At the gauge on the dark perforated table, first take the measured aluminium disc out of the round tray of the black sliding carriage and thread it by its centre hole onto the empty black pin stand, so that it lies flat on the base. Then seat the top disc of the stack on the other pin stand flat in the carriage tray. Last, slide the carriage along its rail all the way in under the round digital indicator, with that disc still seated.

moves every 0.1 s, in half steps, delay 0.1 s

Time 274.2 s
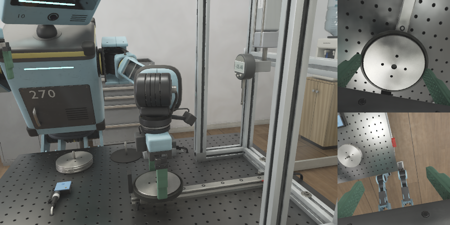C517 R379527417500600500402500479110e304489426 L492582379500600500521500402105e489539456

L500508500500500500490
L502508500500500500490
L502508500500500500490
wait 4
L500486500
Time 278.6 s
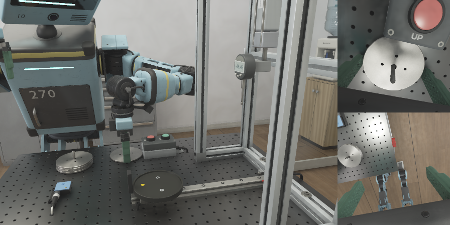C517 R379527417500600500402500479110e304489426 L464593438500600500521500402104e520542491

hold
L500502500500500500500
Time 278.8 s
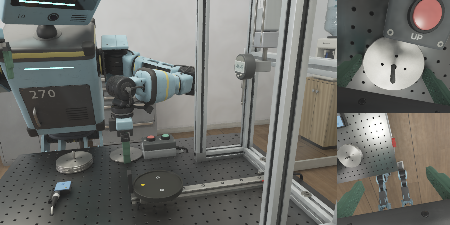C517 R379527417500600500402500479110e304489426 L464593438500600500521500402110e520542491

hold
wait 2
L500472500
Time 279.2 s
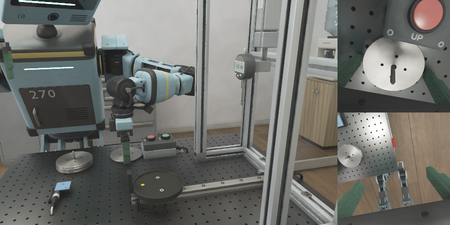C517 R379527417500600500402500479110e304489426 L464593438500600500521500402110e520543492

L498444499
L486426495
